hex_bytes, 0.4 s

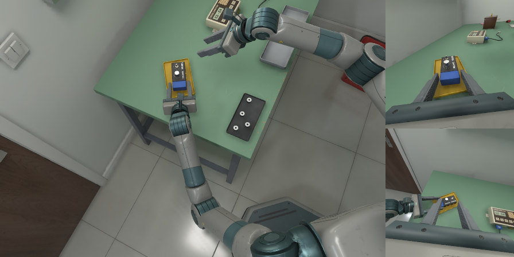R -5 816 637, -65 70 27, 38 0 92, 50. L -118 1054 626, -7 42 91, 100 -1 8, 70. Camera 1088, -5 93 37, 100 6 0

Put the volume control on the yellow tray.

8008008008008008009BE99480857080080080074D
